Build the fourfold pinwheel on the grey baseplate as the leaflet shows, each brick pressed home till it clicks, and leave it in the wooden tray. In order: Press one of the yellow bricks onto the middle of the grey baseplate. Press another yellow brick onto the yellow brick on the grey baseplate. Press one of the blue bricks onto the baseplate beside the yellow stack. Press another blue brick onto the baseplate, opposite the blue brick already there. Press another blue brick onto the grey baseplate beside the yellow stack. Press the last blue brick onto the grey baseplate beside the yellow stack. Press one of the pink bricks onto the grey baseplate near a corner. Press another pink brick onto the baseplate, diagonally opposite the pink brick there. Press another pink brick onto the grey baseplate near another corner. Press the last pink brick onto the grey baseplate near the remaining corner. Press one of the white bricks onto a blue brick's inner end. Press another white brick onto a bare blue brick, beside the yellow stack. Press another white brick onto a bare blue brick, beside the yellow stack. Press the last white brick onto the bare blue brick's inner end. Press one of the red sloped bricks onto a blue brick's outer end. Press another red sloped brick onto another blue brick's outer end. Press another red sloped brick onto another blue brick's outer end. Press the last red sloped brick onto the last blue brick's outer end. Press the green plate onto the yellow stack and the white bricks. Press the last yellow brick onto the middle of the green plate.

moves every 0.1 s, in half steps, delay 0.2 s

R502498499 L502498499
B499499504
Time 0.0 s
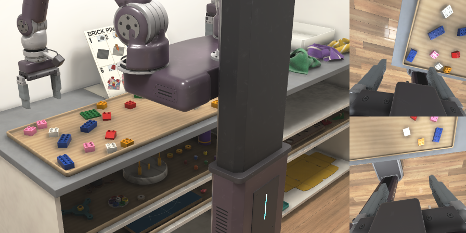C524 R539613661500600499568500573094e543495628 L403636578501600499569500573094e431517563

B496497514
B493493527
B490490540
B487487552
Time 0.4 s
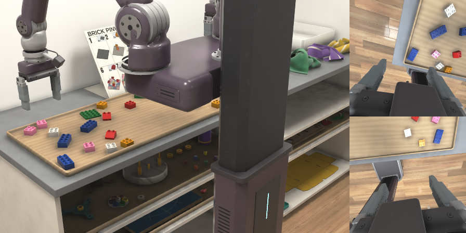C524 R538613662501600499566500575094e543495628 L403636575501600499567500575094e432517561

R504500498 B485485562
L502498499 B483483569
B482482573
B482481575
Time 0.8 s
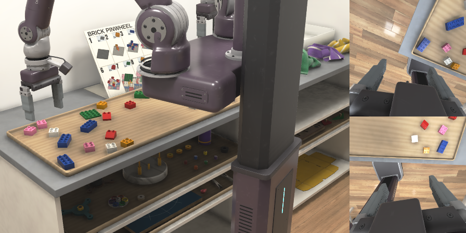C524 R529613663501600499553500585094e540495631 L411636555501600500554500584094e440517548

B482481574
B483482571
B484484565
B486486556
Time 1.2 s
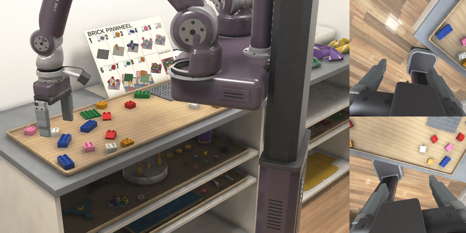C524 R518613662501600500533500594094e535495634 L426636532501600500534500594094e456517531

B489489545
B492492532
B495496519
B498498509
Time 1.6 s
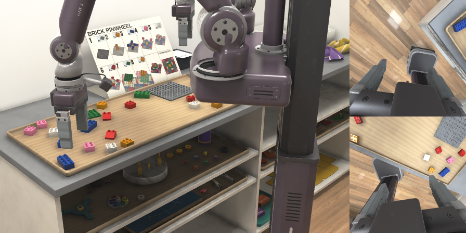C524 R510613661501600500518500598094e530495635 L440636517501600500518500598094e471517520

B499497511
B497493522
B494489536
B491485548
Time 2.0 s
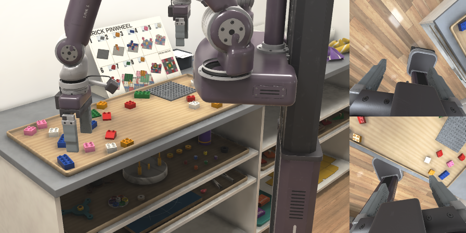C524 R506613660501600500514500599094e529495635 L443636513501600500514500599094e475517518

B490482559
B489480566
B488478572
B488478575
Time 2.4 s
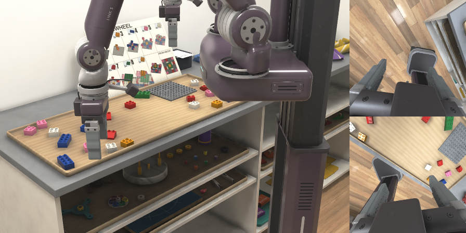C524 R498613658501600500498500600094e524495637 L458636504501600500499500600094e486517513

B489478575
B489478572
B489480565
B490483557
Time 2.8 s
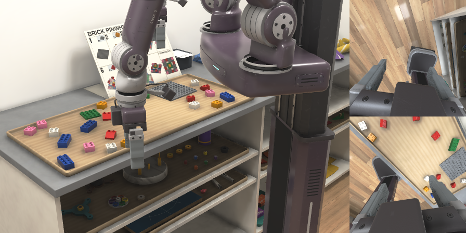C524 R485613653501600500476500597094e516495638 L480636493501600500476500597094e506517509

B492486547
B494489535
B496493522
hold
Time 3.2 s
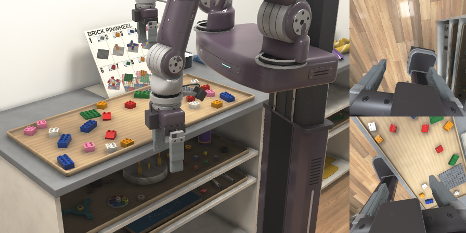C524 R477613648501600500461500592094e509495638 L498636489501600501461500592094e522517509

hold
hold
hold
hold
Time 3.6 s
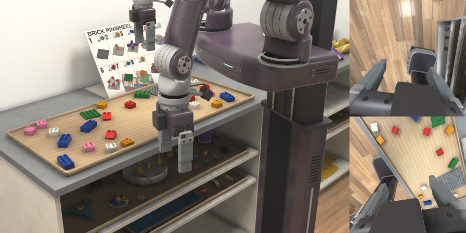C524 R476613647501600500458500591094e508495637 L500636489501600501459500591094e526517509

R502502499500502500460 L505496502
R496516484500510500460 L523492505498492501500
R488534466499522503471 L546488509499482503500
R482558446499538503500 L575480511499472503500
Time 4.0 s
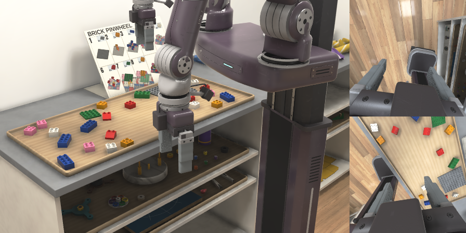C524 R476614646501600500460500592058e507495637 L501636489501600500458500591094e526517509

R476578431498552501500 L599474514500462500500
R475592429498558501500 L610472517502458499500
R477598433498560501500 L614472520501456497500
R478602435498562501500e425590450 L615470522501456497500e540480510
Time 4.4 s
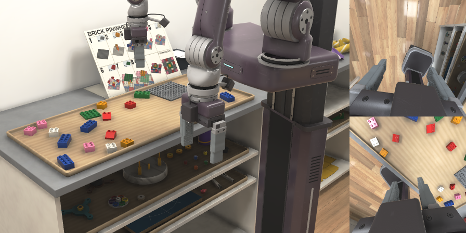C524 R471628634501600500490500599044e494502634 L518631492499600500438500579094e535510511

R477602437499562503500 L614470520501456497500
R477602437499560503500 L610472517500456500500
R477600437499560503500 L598476517500458500500
R477592442499552503500 L576480513501468497500
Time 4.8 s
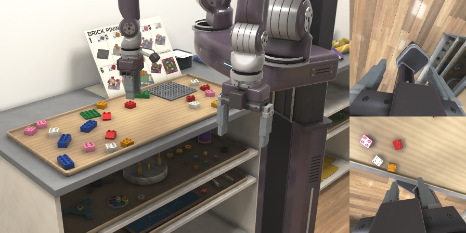C524 R466651620501600500535499594044e474521623 L542625496499600500416499554094e550502513

R478584448499540503500 L552486508501480497500
R482566462498524501500 L525494504501490497500
R487546475
R492522489
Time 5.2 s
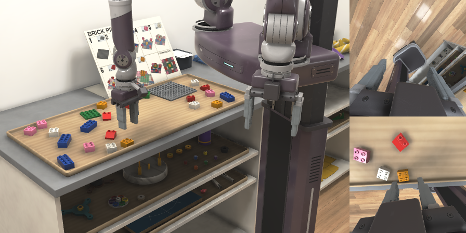C524 R462671608501600501564499576044e468543611 L555622498499600500407499536094e561497517

hold
L505498502
hold
hold
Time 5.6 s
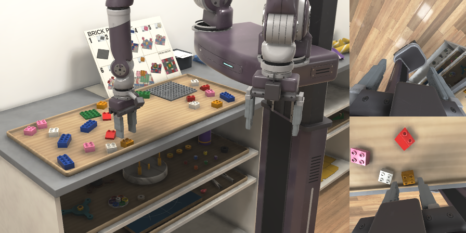C524 R461675606501600500566499575044e468549609 L556622498500600500406500535094e561497517

hold
hold
hold
hold
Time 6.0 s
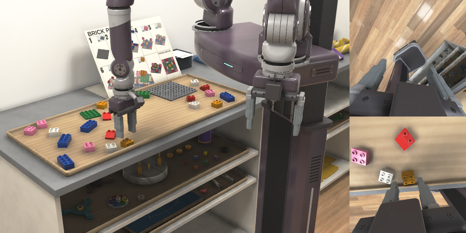C524 R460675606501600500566499575044e468549609 L556622498500600500406500535094e562497517

R504520503499500503500
R506538506
R505540504
R501530502
R501516502 L501498502
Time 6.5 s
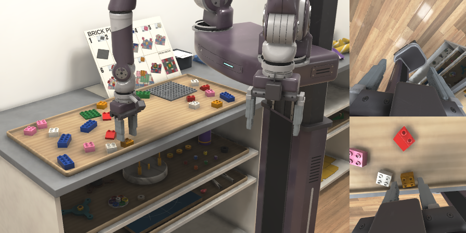C524 R461680607500600500566500575044e469553610 L556622498500600500406500535094e562497517

R501504502
hold
hold
L503498501
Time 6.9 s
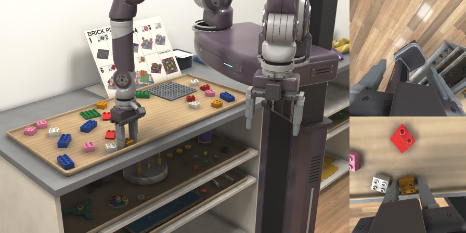C524 R461684607500600500566500575044e470558610 L556622498500600500406500535094e562497518

hold
hold
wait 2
R503496501500500500460
R503498501500500500460
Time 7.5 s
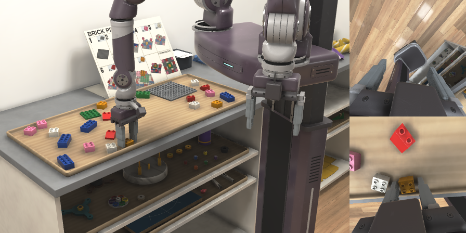C524 R461684607499600500566500575044e470558610 L556621498500600500406500535094e562497518

R501498502500500500470
hold
R502486504
R505466509e500488500 Le505506518
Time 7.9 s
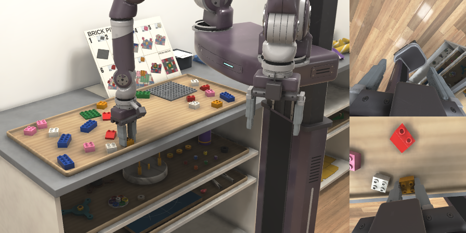C524 R461684607499600500566500575031e470558610 L556621498500600500406500535094e562497518

R511452533
R522448573
R530458600500502500500
R536480615
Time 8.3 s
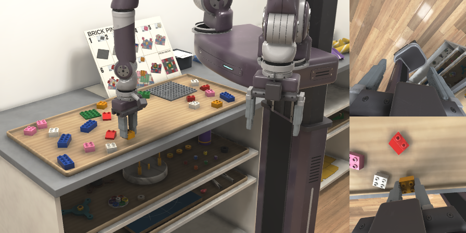C524 R462676612499600500566501575031e471552613 L556622498500600500406500535094e562498520

R539494618502502499500
R540500619504502498500
R540500619504502498500
R539502618
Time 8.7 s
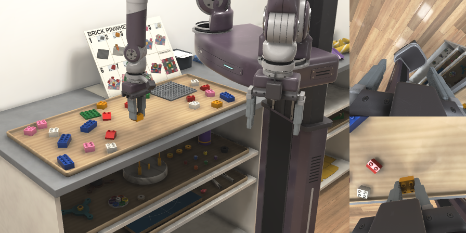C524 R469672636499600499567502575031e481546633 L556621498500600500406500535094e562498520

R539502618503502501500
R541504617503504501500
R542502618
R540502619
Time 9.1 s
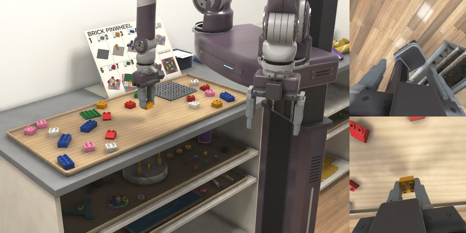C524 R476672661499600500568501574031e487546653 L556621498500600500406500535094e562498520

R539500620500502500500
R539498620
R539498620504502498500
R538500618
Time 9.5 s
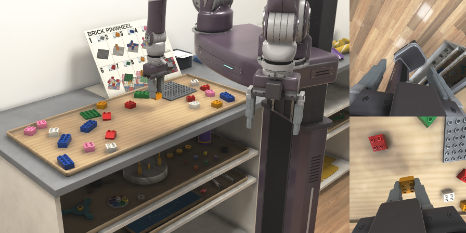C524 R483672686499600499569502573031e494547672 L556621499500600500406500535094e562498520

R537500617502502499500
R536500619502502499500
R535504613
R532512608502502499500
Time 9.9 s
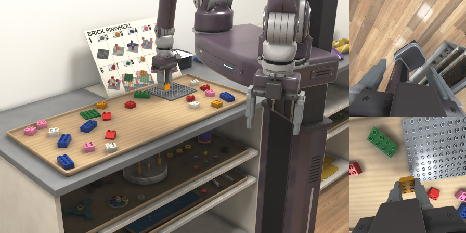C524 R491672711499600499570502572031e503551685 L556621499500600500406500535094e562498520

R526520584
R516526550
R508522523
R504512507e503522494 Le499500498
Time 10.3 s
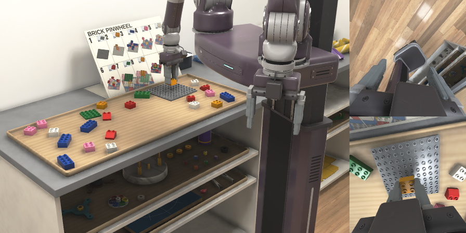C524 R496676732499600499570502571031e509560695 L556621499500600500406500535094e562498520

R500502500
R499498498502500499500
hold
hold
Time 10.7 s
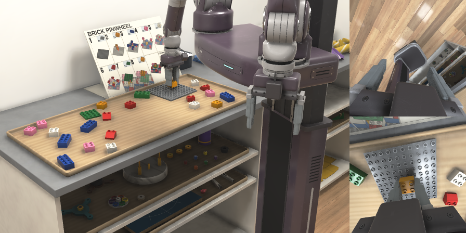C524 R497678733500600500570501571031e510565695 L556621498500600500406500535094e562498520

R495504496
R492512493
R494514494
R498514496
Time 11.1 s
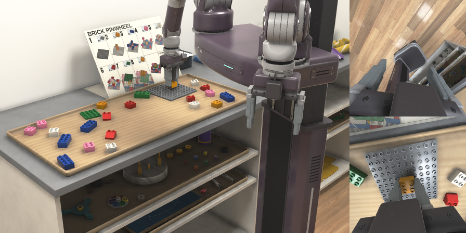C524 R496679733500600500570500571031e510565695 L556621499500600500406500535094e562498520

R500508496
hold
R503500496
R503500501
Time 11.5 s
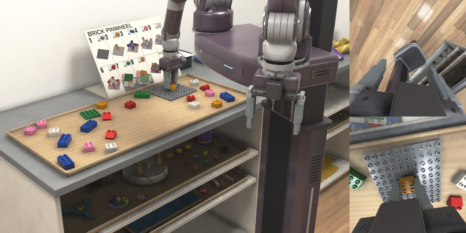C524 R496682733500600500570500571031e509568695 L556621499500600500406500535094e562498520

R500500500
R497502499
R497510499
R499516498
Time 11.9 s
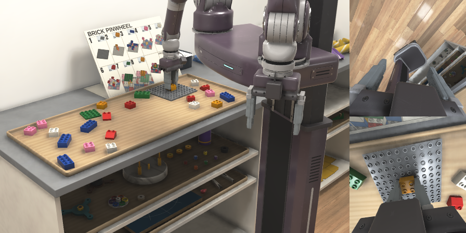C524 R496682733500600500570500571031e509568695 L556621498500600500406500535094e562498520

R499510498
R499500498
hold
hold
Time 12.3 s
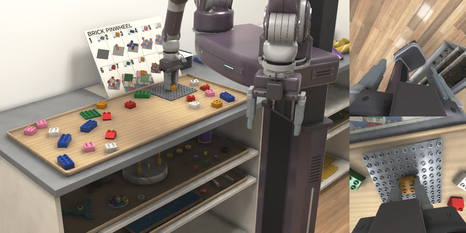C524 R496683733500600500570500571031e509569695 L556621498500600500406500535094e562498519

hold
R499500498500500500514
hold
hold
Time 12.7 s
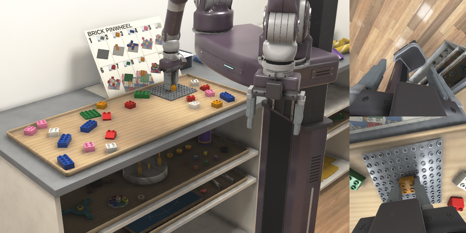C524 R496683733500600500570500571031e509569695 L556621499500600500406500535094e562498520

hold
R500492500
R502472499
R494454494
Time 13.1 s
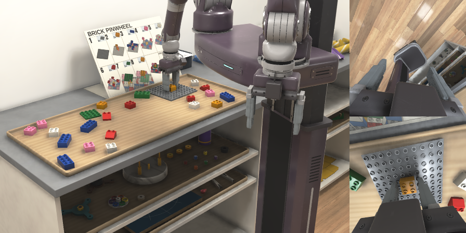C524 R496683733500600500570500571045e509569695 L556621499500600500406500535094e562498520

R462460473500498500500
R426474452500494500500
R405488440499488498500
R396494436500482500500
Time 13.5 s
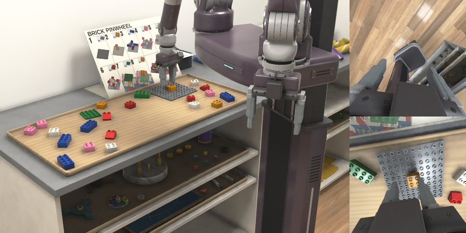C524 R490676729500600500570500572045e507562693 L556621499500600500406500535094e562498520

R395498434498476501500
R395498434498474501500
R397498433498474501500
R395498434499474503500
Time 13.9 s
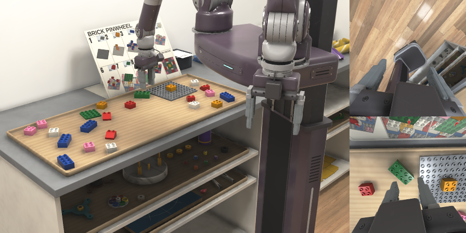C524 R469675716501600500558499581045e494560685 L556621499500600500406500535094e562498520

R396500432499474503500
R395500434499476503500
R402502438499478503500
R411504442499482503500
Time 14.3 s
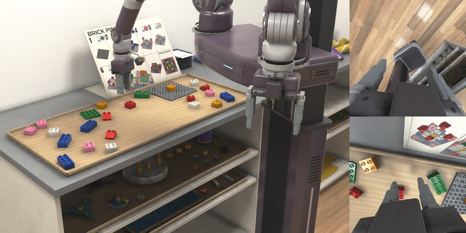C524 R446675702501600500542499591045e480562676 L556621499500600500406500535094e562498520

R436508458498490501500
R461512476
R483510489e497522490 Le499500498
R495502496
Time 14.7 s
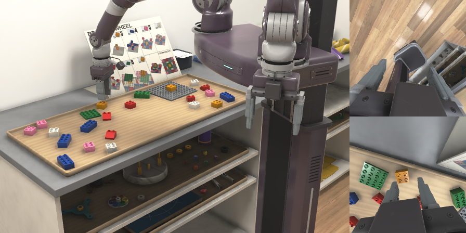C524 R430676691501600500532500595045e471567668 L556621498500600500406500535094e562498520

hold
hold
R502498499
hold
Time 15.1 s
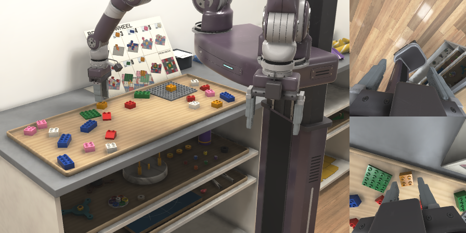C524 R429677690500600500532500595045e470570667 L556621498500600500406500535094e562498519

hold
R502498499
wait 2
R500512496
R499526494501502502500
R500530496
R502524499
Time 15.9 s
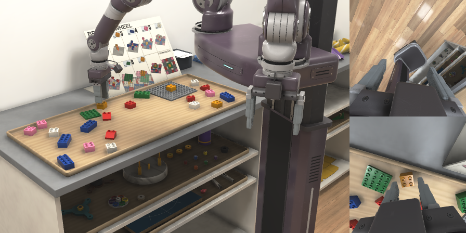C524 R428680690500600500533500595045e470571667 L556621498500600500406500535094e562498519

R502512499
hold
hold
hold
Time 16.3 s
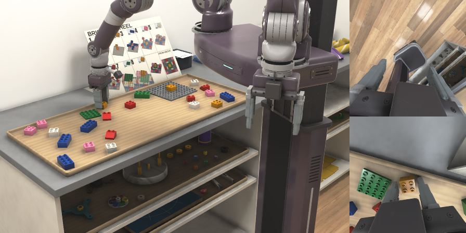C524 R428684690500600500533500594045e470576667 L556621498500600500406500535094e562498519

R502498499500500500460
R503498501500500500460
R502498499500500500469
R502498499
R503494501
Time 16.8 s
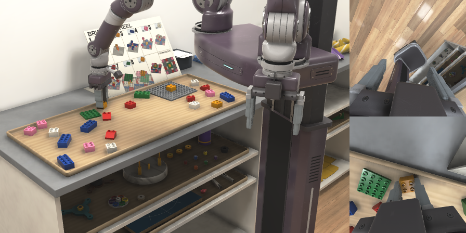C524 R428684690500600500533500594031e470576667 L556621498500600500406500535094e562498519

R506474503
R516454509500502500500
R547448527500506500500
R578452546499510498500
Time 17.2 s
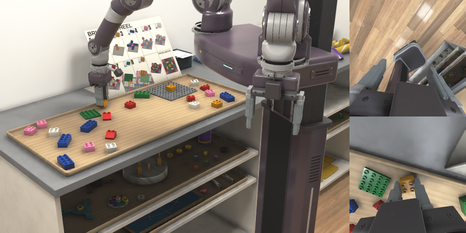C524 R429681690499600500533500594031e470574667 L556621498500600500406500535094e562498519

R596468559499516498500
R603486562501520497500
R604496564501522497500
R604498564501522497500
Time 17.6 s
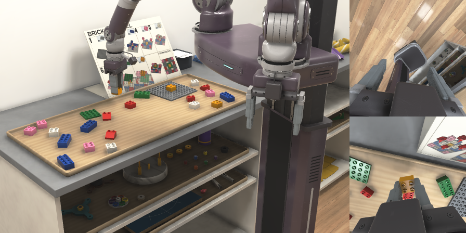C524 R445673701499600500542501591031e478562673 L556621498500600500406500535094e562498519

R605498563502522499500
R605498563502524499500
R606500565499524498500
R605500563499522498500
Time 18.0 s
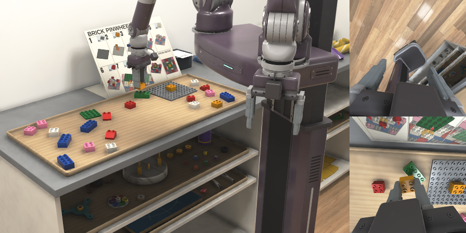C524 R467672715499600500556500583031e490558682 L556621499500600500406500535094e562498519

R599500560502518499500
R590502556504514498500
R566508541501508497500e539520517 Le499500498
R540512524501504497500
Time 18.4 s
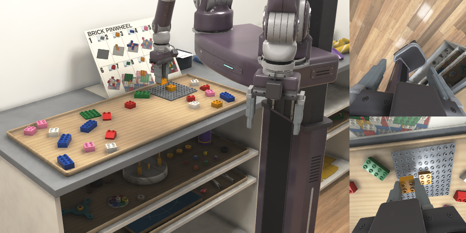C524 R488673728499600500568501573031e504558691 L556621499500600500406500535094e562498519

R519506510
hold
hold
hold
